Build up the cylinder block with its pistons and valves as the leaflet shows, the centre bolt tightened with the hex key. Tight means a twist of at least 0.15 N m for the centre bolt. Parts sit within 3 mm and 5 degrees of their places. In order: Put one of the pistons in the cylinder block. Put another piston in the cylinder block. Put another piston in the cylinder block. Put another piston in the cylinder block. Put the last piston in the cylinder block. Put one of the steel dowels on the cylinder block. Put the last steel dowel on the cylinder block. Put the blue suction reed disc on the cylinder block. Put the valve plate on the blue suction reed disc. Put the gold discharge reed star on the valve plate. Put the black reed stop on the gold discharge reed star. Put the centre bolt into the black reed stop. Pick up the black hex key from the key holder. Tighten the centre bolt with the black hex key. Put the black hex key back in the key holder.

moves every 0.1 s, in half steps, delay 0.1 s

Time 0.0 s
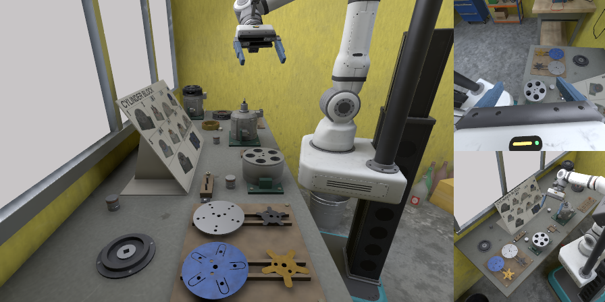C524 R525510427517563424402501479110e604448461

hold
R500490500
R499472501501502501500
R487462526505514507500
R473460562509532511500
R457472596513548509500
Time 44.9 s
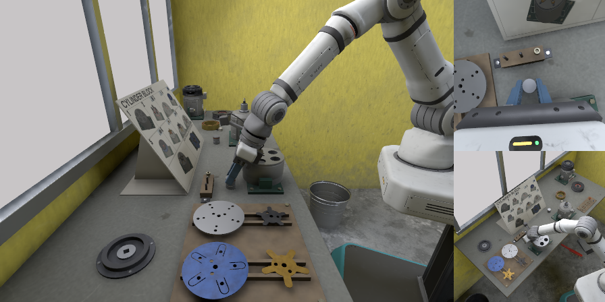C524 R499587398456590505512500599028e595476411

R507432501499504504500
R523414505499508507500
R547404508498512509500
R573408512496516507500
R591426515497518503500
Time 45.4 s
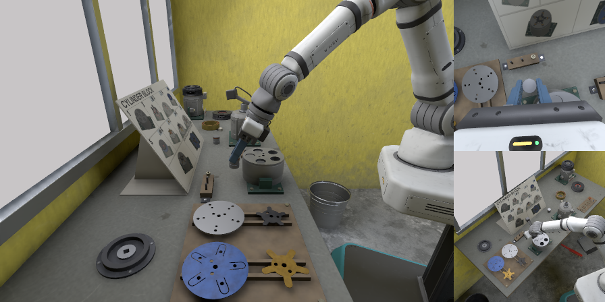C524 R504569398453588506517502598028e607466413

R606452517499518499500
R610478519501516496500
R590512517504512490500
R560540511504508487500
R529548504504504490500
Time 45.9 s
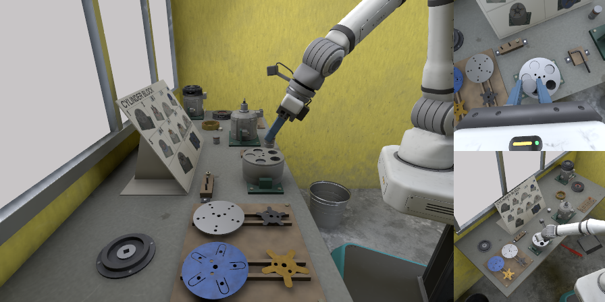C524 R530560403456589513531502595028e628455417

R511538502
R503522500
hold
hold
hold
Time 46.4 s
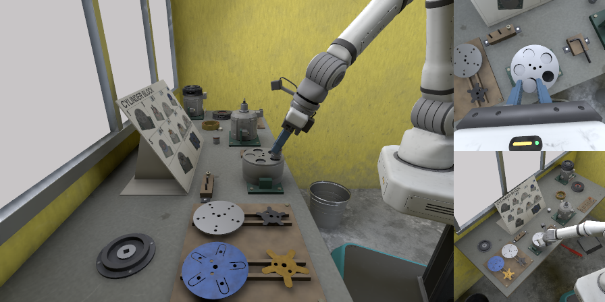C524 R532567403458590514532500595028e626456416

hold
R499502504
R497504506
R497508506
R499508501
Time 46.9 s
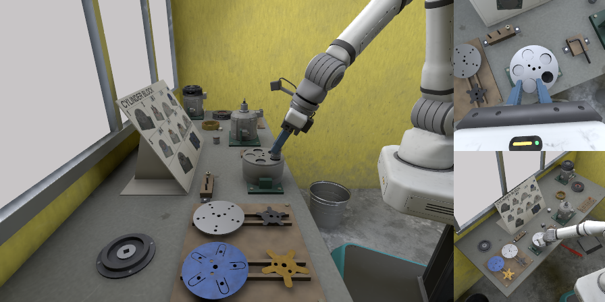C524 R532568404458590514532500595028e625456416

R500510500
R500510500
R500510500
R500510500
R500508500
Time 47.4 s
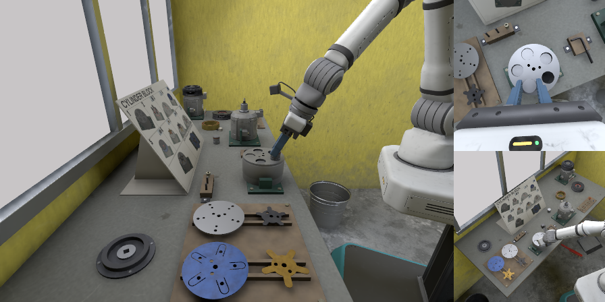C524 R532570404459590514532500595028e624457415

R500508500
R500508500
R500510500
hold
hold
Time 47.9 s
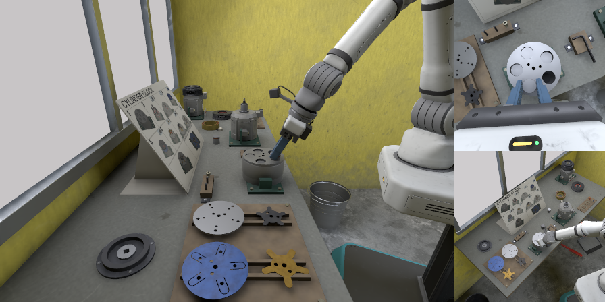C524 R532572404458590514532500595028e622457415

hold
R500500500500500500510
hold
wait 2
R500496500
R500480500
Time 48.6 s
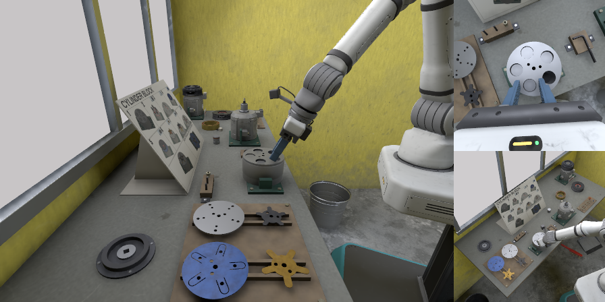C524 R532572404459590514532500595038e622457415

R499466504
R484460526499510501500
R467466554499520504510
R446480586500532503500
R435494608503540500500
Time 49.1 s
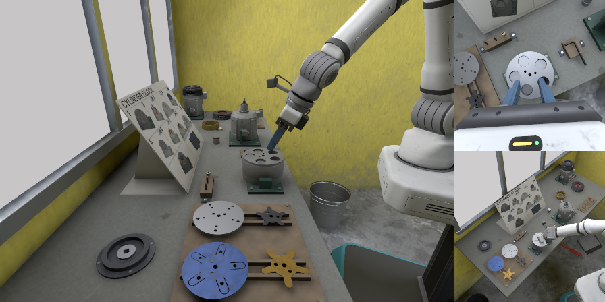C524 R529565409458589517539501592038e624456417

R430504620504544498500
R428508621504546498500
R431510621504548498500
R430514620506548500500
R430520620506546503500
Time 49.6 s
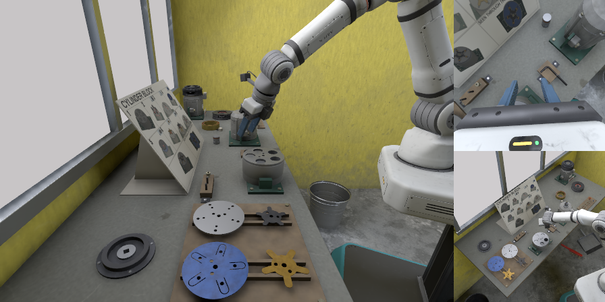C524 R512566439469589532570498571048e608464424

R428522618504546504500
R428524618504544504500
R431528613505540507500
R443536599505530507500
R456540579503522506500
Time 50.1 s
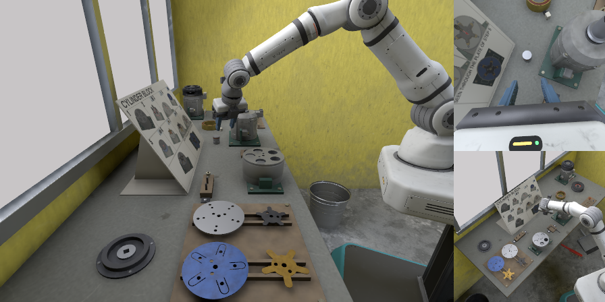C524 R493572471483587545593499536048e585484436

R471540552503512503500
R484534529
R495520512
hold
hold
